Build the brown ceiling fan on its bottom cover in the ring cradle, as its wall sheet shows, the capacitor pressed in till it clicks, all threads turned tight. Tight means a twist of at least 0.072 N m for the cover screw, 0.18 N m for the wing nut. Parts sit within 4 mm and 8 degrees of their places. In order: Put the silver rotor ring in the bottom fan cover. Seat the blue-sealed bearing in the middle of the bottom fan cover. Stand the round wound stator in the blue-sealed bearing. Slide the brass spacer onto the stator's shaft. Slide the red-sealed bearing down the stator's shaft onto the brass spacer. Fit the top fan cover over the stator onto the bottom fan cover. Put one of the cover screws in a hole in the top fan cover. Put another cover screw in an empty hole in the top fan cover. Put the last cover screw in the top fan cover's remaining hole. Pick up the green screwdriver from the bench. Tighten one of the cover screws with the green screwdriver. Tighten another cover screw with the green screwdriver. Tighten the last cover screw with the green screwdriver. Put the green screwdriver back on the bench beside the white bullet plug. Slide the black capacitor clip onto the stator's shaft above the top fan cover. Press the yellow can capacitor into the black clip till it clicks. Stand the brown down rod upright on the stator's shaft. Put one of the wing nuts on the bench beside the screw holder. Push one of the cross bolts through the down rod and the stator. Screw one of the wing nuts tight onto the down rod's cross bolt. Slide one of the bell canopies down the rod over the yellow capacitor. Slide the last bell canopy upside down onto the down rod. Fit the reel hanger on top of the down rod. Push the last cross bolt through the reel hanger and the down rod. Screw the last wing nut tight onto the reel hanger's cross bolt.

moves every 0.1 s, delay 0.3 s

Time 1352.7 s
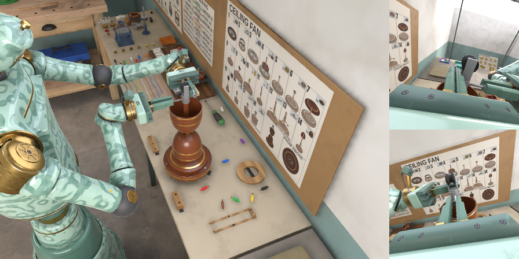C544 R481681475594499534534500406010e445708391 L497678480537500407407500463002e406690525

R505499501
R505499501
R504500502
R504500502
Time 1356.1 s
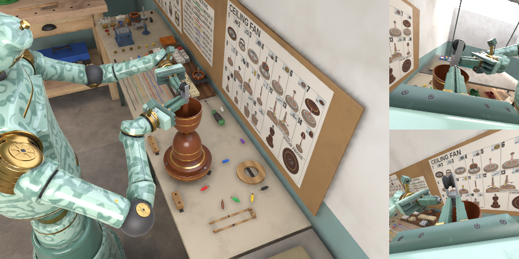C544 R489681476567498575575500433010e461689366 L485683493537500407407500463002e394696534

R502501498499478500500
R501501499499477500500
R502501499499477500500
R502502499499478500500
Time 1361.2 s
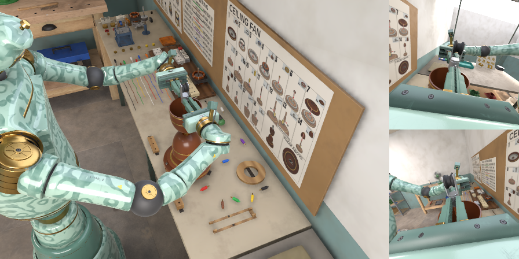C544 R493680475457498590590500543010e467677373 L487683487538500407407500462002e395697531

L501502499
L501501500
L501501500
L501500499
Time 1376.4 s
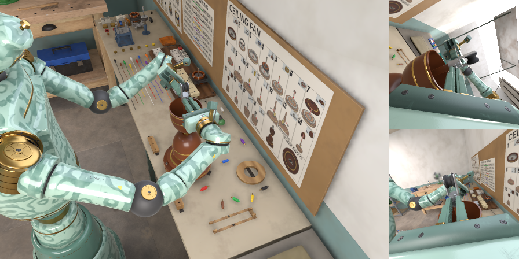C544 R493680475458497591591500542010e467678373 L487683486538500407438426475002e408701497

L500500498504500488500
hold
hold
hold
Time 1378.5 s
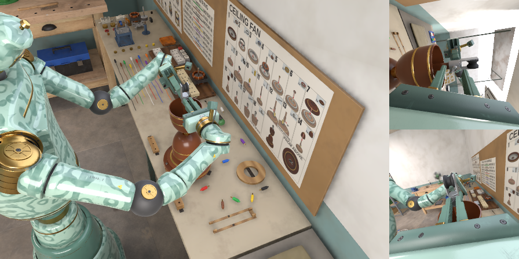C544 R493680475457498590590500543010e467677373 L487683486538500407475404490038e409700496

L500499500480500551500e494503511
L499499501480500550500
L500499500480501550500
L500500500480501550500
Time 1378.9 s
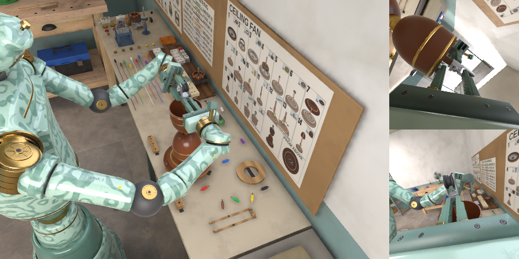C544 R493680475457497590590500543010e467678373 L487683486537500407546413519038e406702500

L500499501480500550500e496501512
L500500501480500551500
L500499500479500550500
L500499500479500550500
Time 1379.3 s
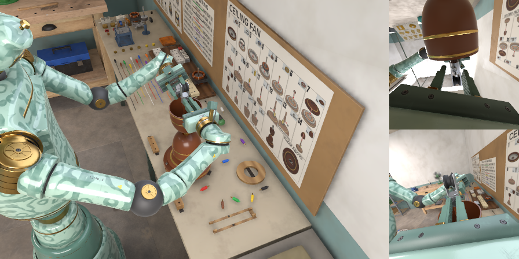C544 R493680475457498590590500543010e467677373 L487682486537500407590473536038e404702506

L499500500480501550500e496500512
L499500500480501550500
L500500500480500550500
L500500501480500550500
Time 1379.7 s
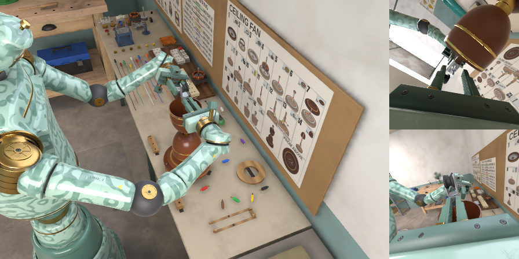C544 R493680475457498590590500543010e467677373 L487682486538500407581549533038e402703511

L499500501480500550500
L499500500479500551500e496497511
L499500499479500551500
L499501499479501550500
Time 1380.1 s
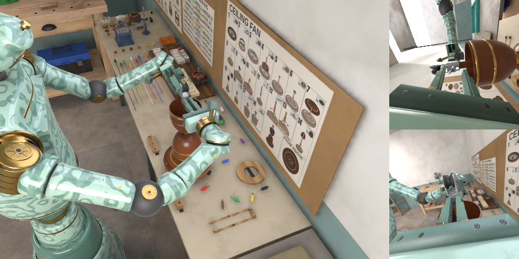C544 R493680475457498590590500543010e467678373 L487683487537500407516598507038e399702519

L499501500480501550500
L499500501480500550500
L499499500480500550500
L499500500480500550500
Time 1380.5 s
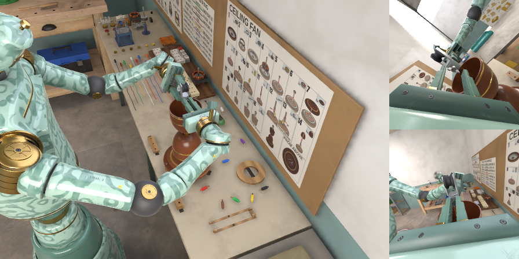C544 R493680475457498590590500543010e467677373 L487683486537500407454587482038e398701523

L499500500480500550500
L499499500480500550500e497494511
L499500500484500539500
L499500500492500520500
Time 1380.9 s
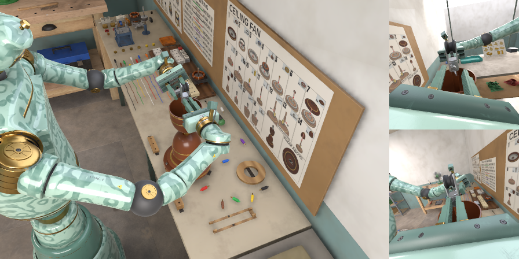C544 R493680475457498590590500543010e467677373 L487683487537500407409517463038e395697531

hold
hold
L500499499500500500500
hold
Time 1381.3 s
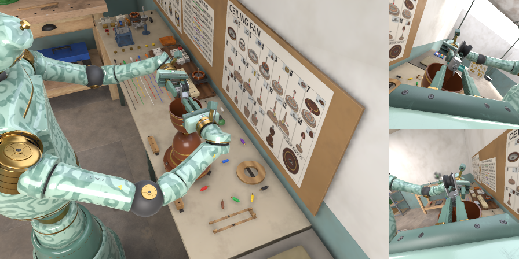C544 R493680475457498590590500543010e467678373 L487683487538500407412469464038e395696533

hold
L499500500500500499462
hold
L499499500500500500500
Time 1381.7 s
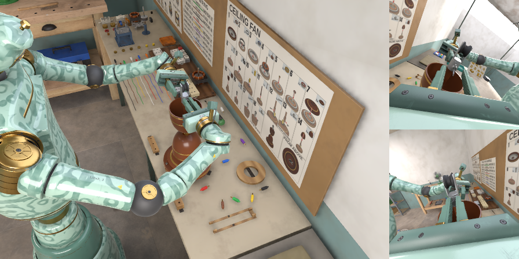C544 R493680475457498590590500543010e467678373 L487683487537500407412469464038e395696533

L500499500
hold
hold
L499499500504500489500
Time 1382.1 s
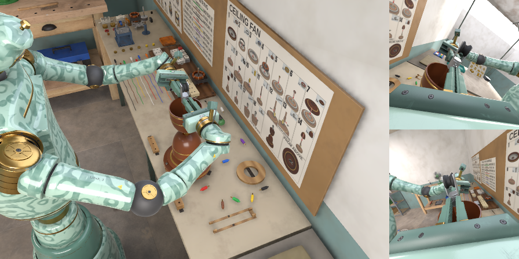C544 R493680475457498590590500543010e467678373 L487683487538500407412469464002e395696533

L500499500512500469500
L500499500518500455500
L500499500519500450500
L500498499519500449500
L500498499520500449500
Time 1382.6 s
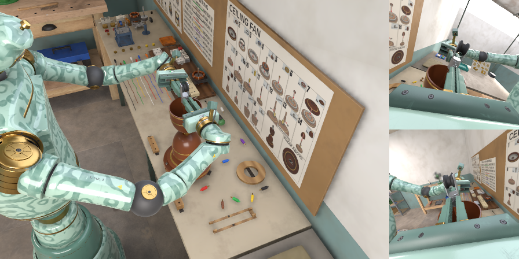C544 R493680475457498590590500543010e467678373 L487683487537501407408489463002e395697531

L499498499520500449500
L499499499520501449500
L499499499520501449500
L499499499520501449500e506504483
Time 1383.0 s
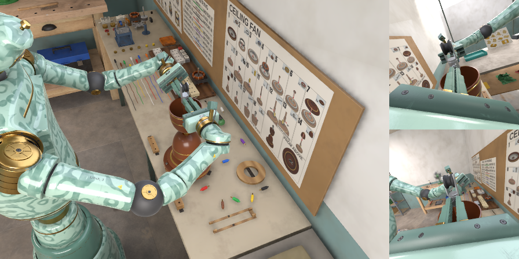C544 R493680475457498590590500543010e467678373 L487683487538501407428562471002e397700526

L499499499520500450500
L499500499520500450500
L499500499521500450500
L499501499521500449500
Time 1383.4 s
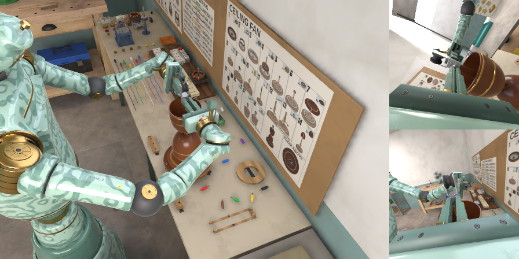C544 R493680475457498590590500543010e467677373 L487683487538500407490599496002e399702520

L499501499521500449500e506502484
L499501499520500450500
L499502499521500450500
L499502499521500450500
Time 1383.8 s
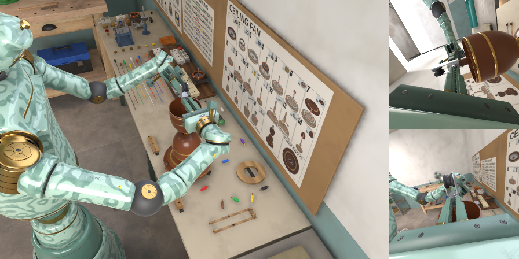C544 R493680475457498590590500543010e467677373 L487682487538500407565571526002e402703512

L499502500521500450500e506499485
L500502500521500450500
L500502499521499450500
L500502500521499449500
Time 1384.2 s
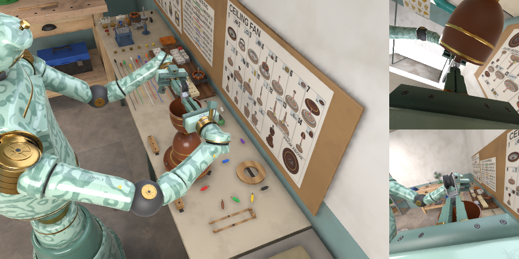C544 R493680475457498590590500543010e467677373 L487682486537499407592510537002e403703509

L499502500521500449500e506497487
L500502500521500450500
L500502500520500450500
L500502500520500450500e502498496
